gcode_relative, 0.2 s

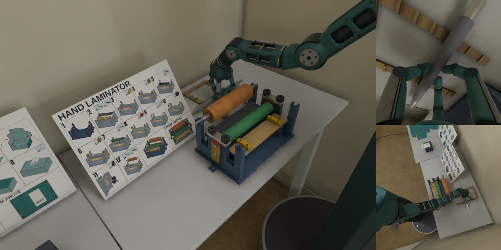R 434 402 39, 0 0 -100, -78 -63 0, 25, tips 0 -27 153, 15 9 149, -15 9 149. Base. Camera -497 545 695, 75 1 -66, -5 -100 -7

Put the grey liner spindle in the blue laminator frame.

G91 G1 X-10.6 Y-1.9 Z24.7 A-0.2 B0.3 C0.0 S9.5
